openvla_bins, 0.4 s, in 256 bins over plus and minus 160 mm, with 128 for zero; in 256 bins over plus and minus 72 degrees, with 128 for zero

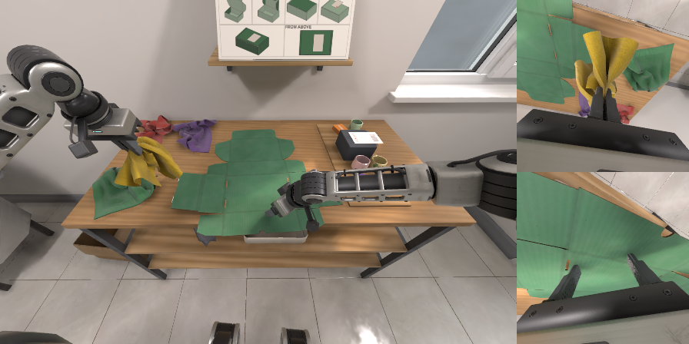R 69 110 595, -28 36 89, -77 47 -43, 85. L -312 -55 455, -1 43 91, -100 0 -1, 3. Base. Head 4 47. Camera 528, 0 -68 -73

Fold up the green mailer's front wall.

131 143 115 128 132 132 197 128 128 128 128 128 128 0 128 128 128 128 128
